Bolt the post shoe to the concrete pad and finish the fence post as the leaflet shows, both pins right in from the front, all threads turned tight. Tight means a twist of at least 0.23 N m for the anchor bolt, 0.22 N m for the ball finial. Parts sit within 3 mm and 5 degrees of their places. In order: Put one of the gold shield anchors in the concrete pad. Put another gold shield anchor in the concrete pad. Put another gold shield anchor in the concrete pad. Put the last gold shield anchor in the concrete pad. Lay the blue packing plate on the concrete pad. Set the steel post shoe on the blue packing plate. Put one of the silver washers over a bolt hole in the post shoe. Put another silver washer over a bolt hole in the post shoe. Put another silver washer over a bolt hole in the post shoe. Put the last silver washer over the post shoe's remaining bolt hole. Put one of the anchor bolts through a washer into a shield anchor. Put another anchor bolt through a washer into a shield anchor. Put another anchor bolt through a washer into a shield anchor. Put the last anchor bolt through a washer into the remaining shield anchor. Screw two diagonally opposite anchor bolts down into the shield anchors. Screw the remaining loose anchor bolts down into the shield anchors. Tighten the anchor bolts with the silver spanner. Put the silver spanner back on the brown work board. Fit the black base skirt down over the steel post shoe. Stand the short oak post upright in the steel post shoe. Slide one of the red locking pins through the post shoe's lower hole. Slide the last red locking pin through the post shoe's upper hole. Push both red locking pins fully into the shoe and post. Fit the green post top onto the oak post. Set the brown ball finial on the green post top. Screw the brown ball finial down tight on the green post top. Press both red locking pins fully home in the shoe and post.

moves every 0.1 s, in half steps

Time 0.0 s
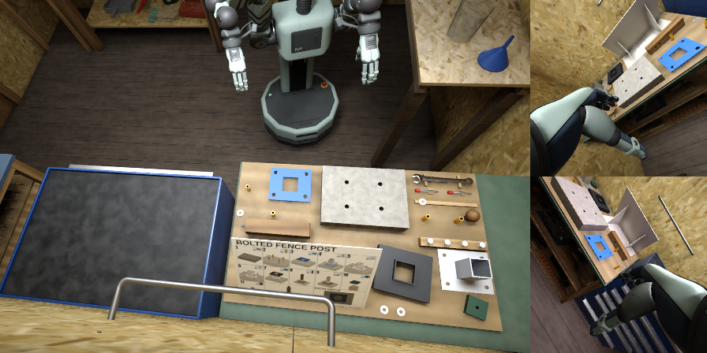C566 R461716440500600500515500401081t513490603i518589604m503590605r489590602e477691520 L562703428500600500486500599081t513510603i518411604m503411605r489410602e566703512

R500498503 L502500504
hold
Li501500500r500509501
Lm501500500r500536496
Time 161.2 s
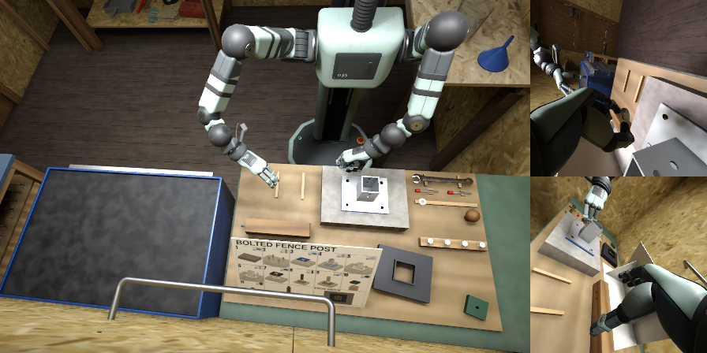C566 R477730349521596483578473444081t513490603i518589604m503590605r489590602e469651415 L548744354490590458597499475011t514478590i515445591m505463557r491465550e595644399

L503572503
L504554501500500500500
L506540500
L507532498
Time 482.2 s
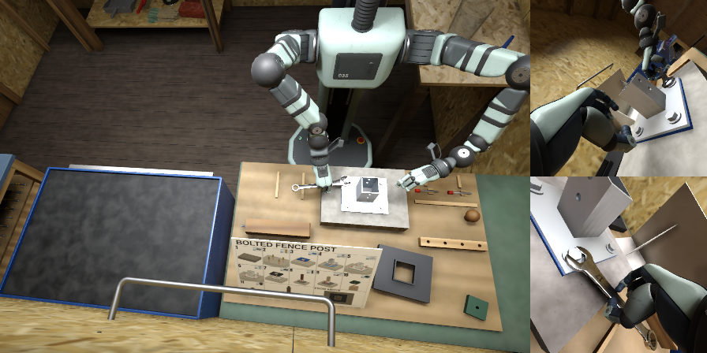C566 R530761350500600497514497401007t515524592i515550592m506538553r492536547e487659397 L591747341444579475573561531019t514483591i514438592m505464562r492466555e658673392

R496498523499526502500
R498498524500530500500
R498498524500530500500
R499498526500530500500
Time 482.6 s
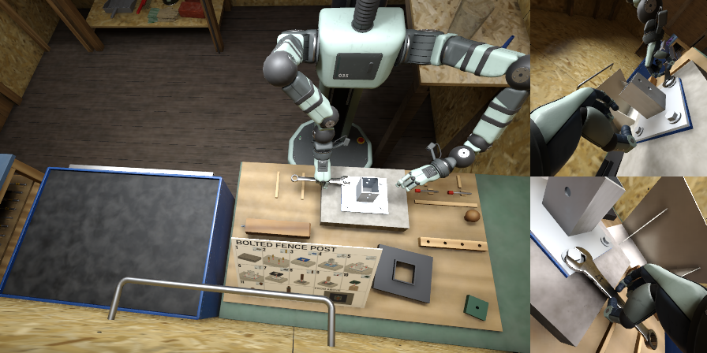C566 R530761354499600497493497400007t515524592i515550592m506538553r492536547e496658396 L591747341444579475573561531019t514483591i514438592m505464562r492466555e658673392

R501498527500532500500
R500498524500532500500
R502498523500530500500
R501498520499524502500
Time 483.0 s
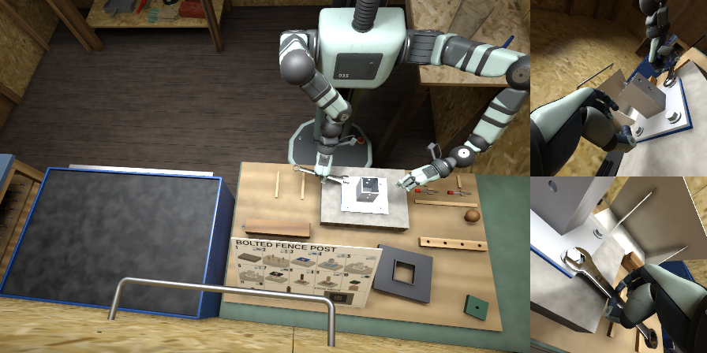C566 R531761359499600498469498405007t515524592i515550592m506538553r492536547e507657396 L591747341444579475573561531019t514483591i514438592m505464562r492466555e658673392

R500498513499514502500
hold
hold
R501498508498510499500
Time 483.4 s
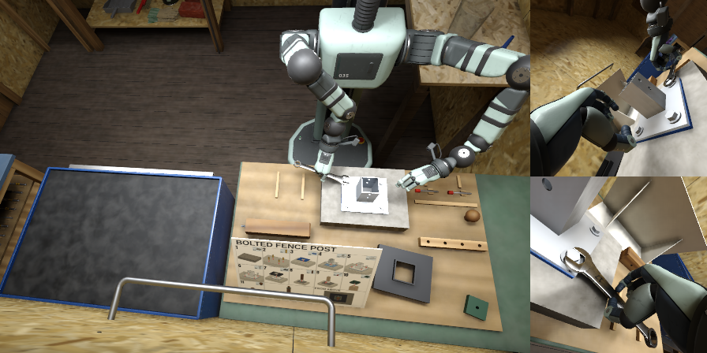C566 R531761360498600498464497407007t514524592i515550592m506538553r492536547e511657396 L591747341444579475573561531019t514483591i514438592m505464562r492466555e658673392

R504498517498520499500
R506498521500524500500
R507498519500524500500
R506498518500524500500
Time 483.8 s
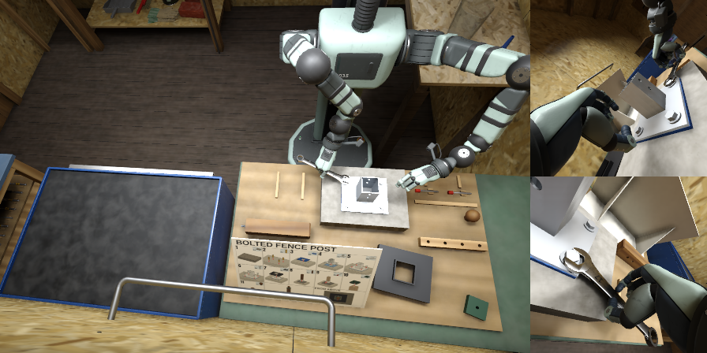C566 R532761364498600498448497414007t514524592i515550592m506538553r492536547e517658396 L591747341444579475573561531019t514483591i514438592m505464562r492466555e658673392

R507498517500522500500e518510497
R505498512500514500500
hold
hold
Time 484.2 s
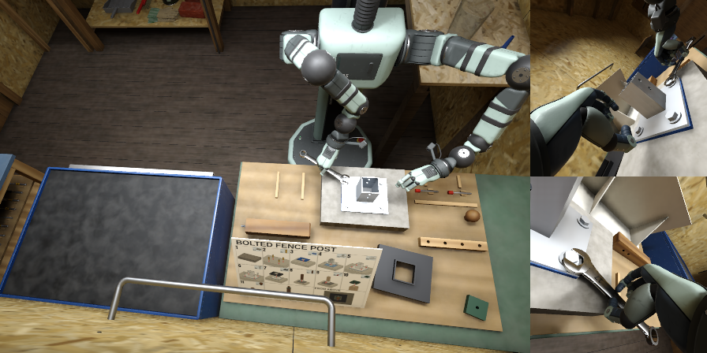C566 R533761366498600498439498421007t514524592i515550592m506538553r492536547e520659396 L591747341444579475573561531019t514483591i514438592m505464562r492466555e658673392

hold
R502498507500504500500
R505498510500510500500
R503498508
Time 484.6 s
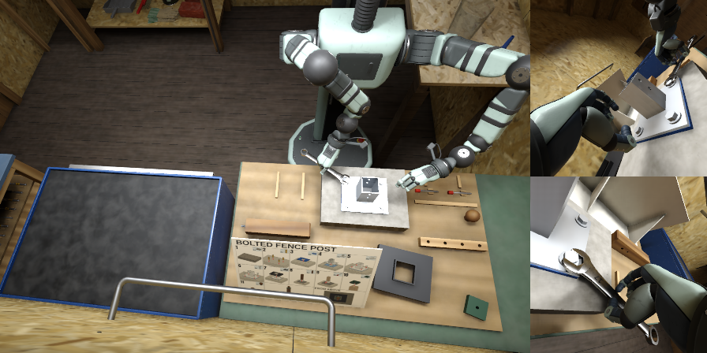C566 R534761366498600498435497424007t514524592i515550592m506538553r492536547e521659396 L591747341444579475573561531019t514483591i514438592m505464562r492466555e658673392

hold
hold
R502500507498506499500
R505498510498510499500
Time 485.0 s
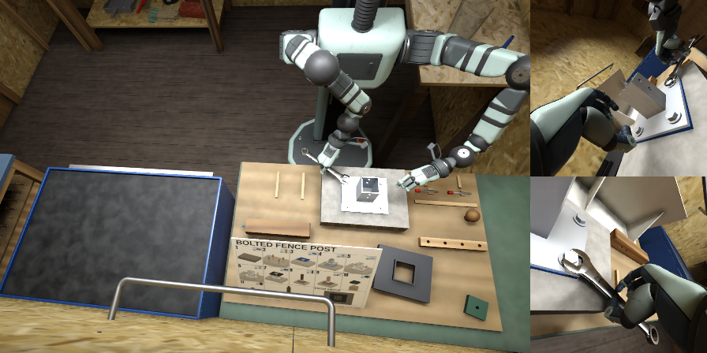C566 R534761367498600498433497426007t514524592i515550592m506538553r492536547e522659396 L591747341444579475573561531019t514483591i514438592m505464562r492466555e658673392

R505498510501506498500
R503498505
hold
hold
hold
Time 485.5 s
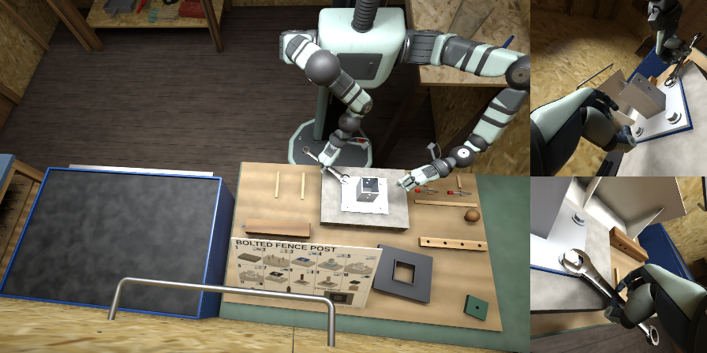C566 R535761367499600498431498427007t514524592i515550592m506538553r492536547e523659396 L591747341444579475573561531019t514483591i514438592m505464562r492466555e658673392

R505498507500506500500
R506498508500510500500
R505498507500506500500
hold
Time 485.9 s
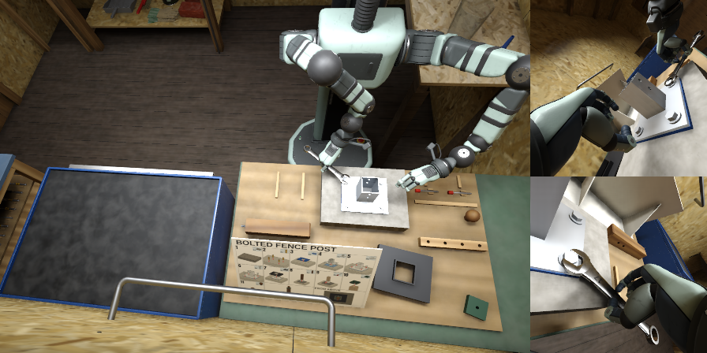C566 R535761368498600499428498431007t514524592i515550592m506538553r492536547e524660396 L591747341444579475573561531019t514483591i514438592m505464562r492466555e658673392

R502500504
hold
hold
hold
R505498507498504499500
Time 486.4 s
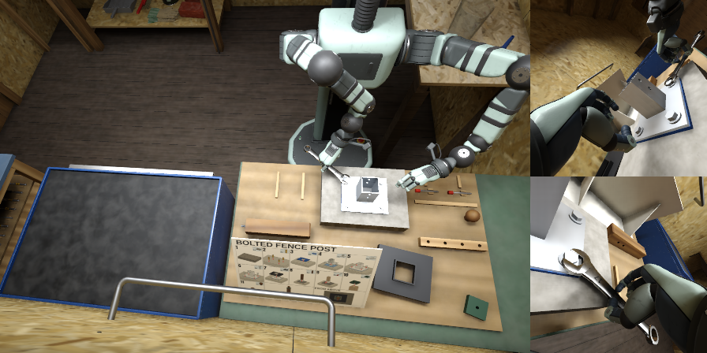C566 R535761368498600499427498431007t514524592i515550593m506538553r492536547e525660396 L591747341444579475573561531019t514483591i514438592m505464562r492466555e658673392

R508498509498510499500
hold
hold
hold
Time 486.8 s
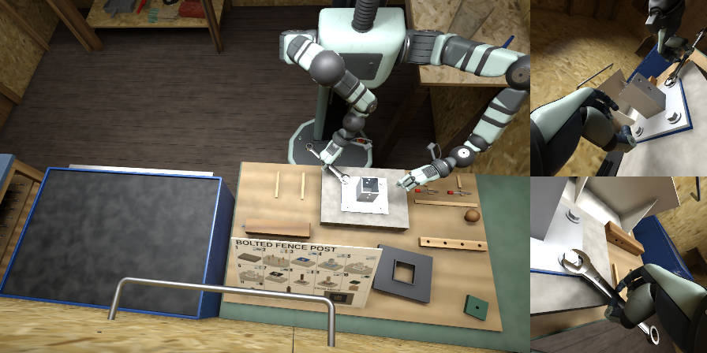C566 R536761369498600498424497435007t514524592i515550593m506538553r492536547e526660396 L591747341444579475573561531019t514483591i514438592m505464562r492466555e658673392

R495498496501486498500
R489498491501476498500
R491498492500482500500
hold
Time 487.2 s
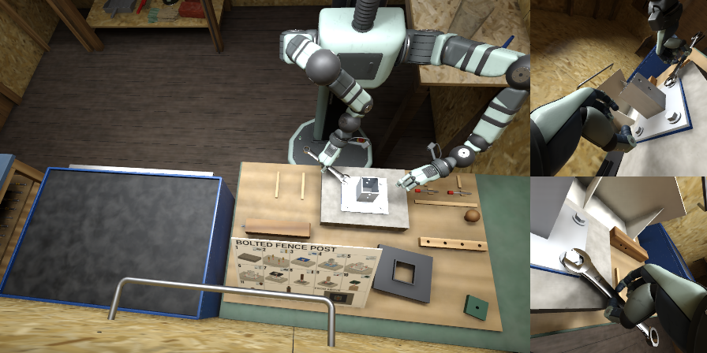C566 R535761367498600498432498427007t514524592i515550592m506538553r492536547e523659396 L591747341444579475573561531019t514483591i514438592m505464562r492466555e658673392

hold
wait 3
R497498503
R496498505
R493498505
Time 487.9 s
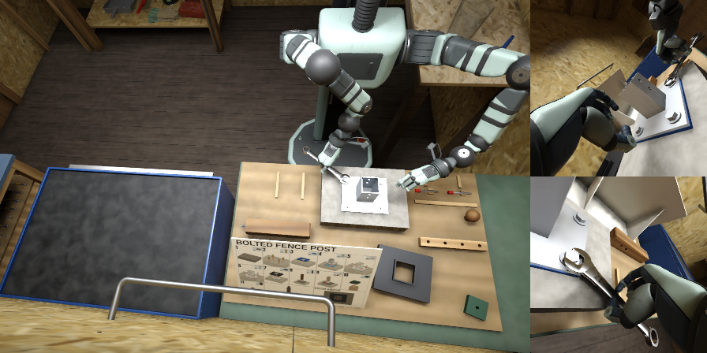C566 R535761368498600498432498426007t514524592i515550592m506538553r492536547e523659396 L591747341444579475573561531019t514483591i514438592m505464562r492466555e658673392

R492498506
R491498508
R489498506t501514492
R489498506
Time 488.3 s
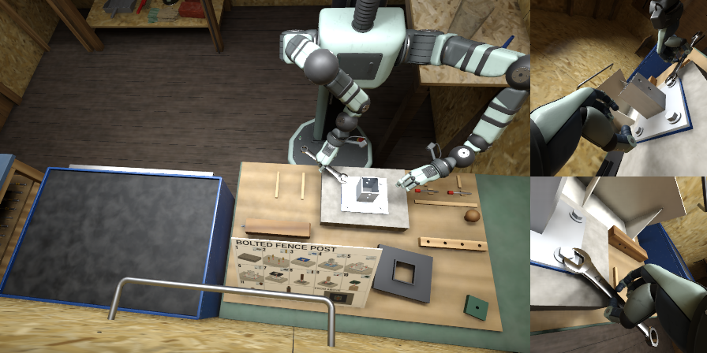C566 R533761368498600498432498426007t514524592i515550592m506538553r492536547e522659396 L591747341444579475573561531019t514483591i514438592m505464562r492466555e658673392

R489498506
R488498508
R487498509
hold
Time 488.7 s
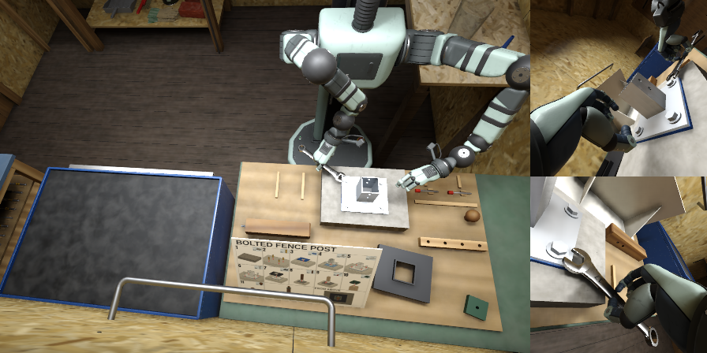C566 R531761370498600498432498426007t514524592i515550592m506538553r492536547e520658396 L591747341444579475573561531019t514483591i514438592m505464562r492466555e658673392

hold
hold
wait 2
R490498496500492500500
R482498490500484500500
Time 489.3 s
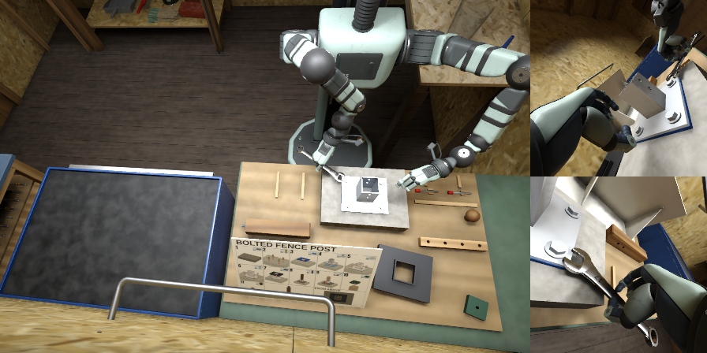C566 R530761369498600498434498425007t514524592i515550592m506538553r492536547e519658396 L591747341444579475572561531019t514483591i514438592m505464562r492466555e658673392

R478496486500480500500
R478496486500480500500
R479496487499480502500
R481496486499476502500
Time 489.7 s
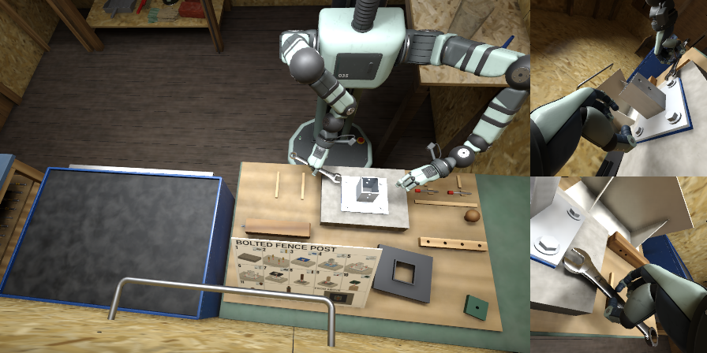C566 R525761365498600498449497414007t514524592i515550592m506538553r492536547e512657396 L591747341444579475573561531019t514483591i514438592m505464562r492466555e658673392

R485496484500472500500
R487498484500470500500
R492500482500466500500
R494500482500464500500
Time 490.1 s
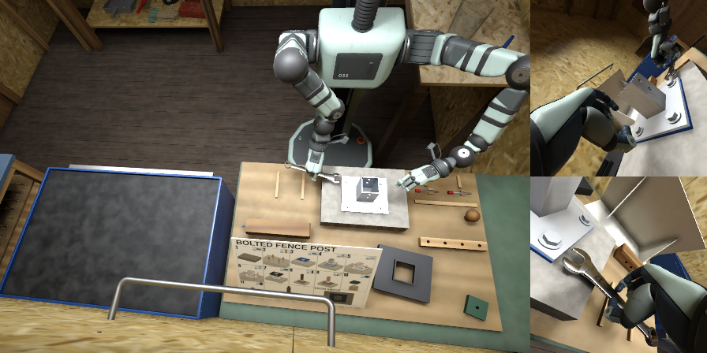C566 R523761361498600497471496404007t514524592i515550592m506538553r492536547e502656397 L591747341444579475573561531019t514483591i514438592m505464562r492466555e658673392

R494498482500464500500
R496498480500464500500
R496498480501462498500
R496498480501462498500
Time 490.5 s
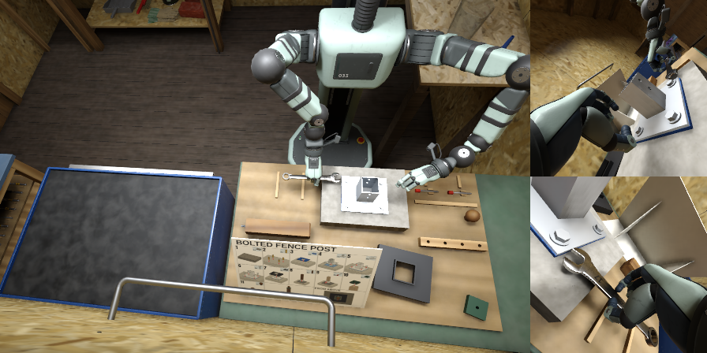C566 R522761356499600497499497400007t514524592i515550592m506538553r492536547e487657399 L591747341444579475573561531019t514483591i514438592m505464562r492466555e658673392

R497498482500462500500e430522514
R499498483500462500500
R503498484498462499500
R506498487498462499500
